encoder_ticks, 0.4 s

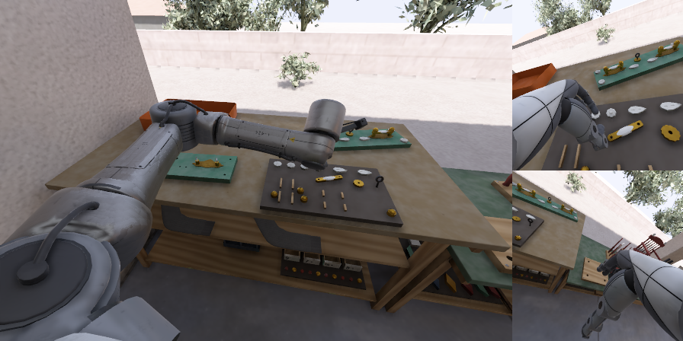R joints 16 136 -14 127 109 -36 36, 501 -452 254, 0 0 -100, 100 0 0, 104, tips 9 -10 133, 25 112 135, 7 113 135, -11 113 131. L joints 76 50 -71 116 47 -95 125, 690 126 100, 19 -22 -96, -77 -63 -1, 12, tips 16 -31 122, 18 -71 124, 7 -47 80, -11 -44 72. Torso joints 572. Base. Head 29 39. Camera 129 41 482, 68 38 -63, 49 -87 0
2228,3599,1887,3495,3291,1635,2454,104,9,-10,133,25,112,135,7,113,135,-11,113,131,2914,2616,1240,3368,2581,970,3468,12,16,-31,122,18,-71,124,7,-47,80,-11,-44,72,572,0,0,2048,2383,2488

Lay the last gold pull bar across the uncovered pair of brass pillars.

2230,3599,1887,3496,3292,1634,2454,104,9,-10,133,25,112,135,7,113,135,-11,113,131,2906,2549,1219,3312,2550,971,3486,12,16,-31,122,18,-71,123,7,-47,80,-11,-44,72,572,0,0,2048,2381,2488
